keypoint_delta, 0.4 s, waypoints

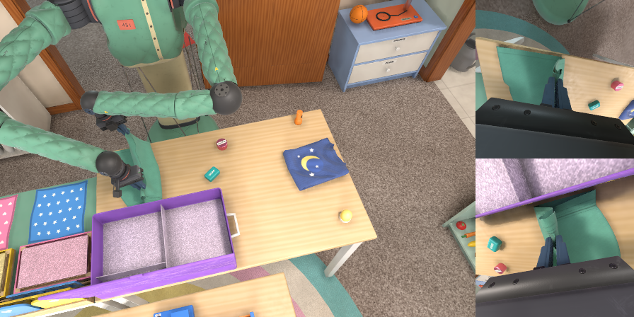R -451 1173 593, 24 97 5, -95 25 -19, 8. L -536 1114 823, 24 97 5, 95 -24 19, 4. Base. Camera 2048, -5 85 52, 100 5 0

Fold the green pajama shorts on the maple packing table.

R466527493514494503506499501 L447549490507498502516497503 B500500500
